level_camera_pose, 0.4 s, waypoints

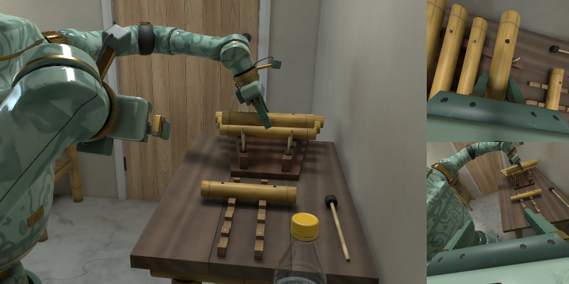R -127 186 558, 6 44 90, 99 9 -11, 110. L 150 353 1106, 44 89 -7, -14 0 -99, 37. Base. Camera 1287, 0 35 94, 100 0 0
R468547390506544590599509489110 L538588527544589493486500401037 B500500500

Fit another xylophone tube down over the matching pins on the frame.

L538592530545589493486500401000
